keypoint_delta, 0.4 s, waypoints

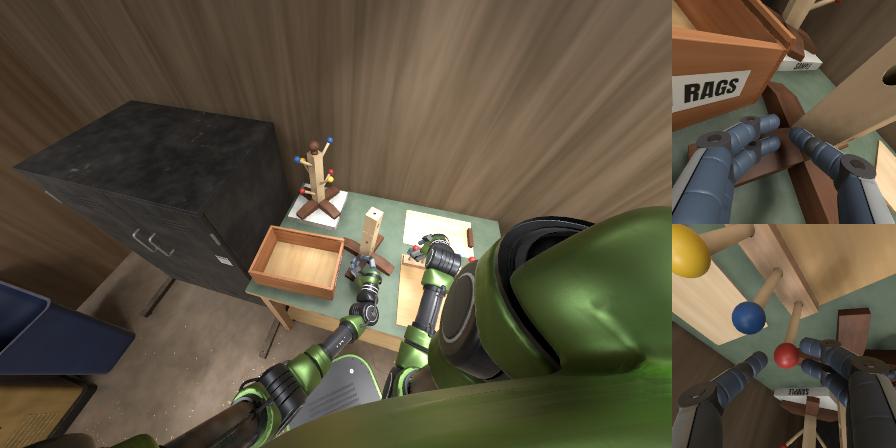R 314 747 446, -15 87 47, -68 25 -69, 32, tips 0 -25 146, 12 24 146, -12 24 146. L 95 821 431, -23 41 88, 79 -45 41, 9, tips 0 14 145, 12 -13 147, -12 -11 146. Camera 882, 0 80 60, 100 0 0

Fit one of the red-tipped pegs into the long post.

R501502501489503490509496510t500508500i500494500m500492500 L499505499505497503498501499t500500500i500500499m500492502
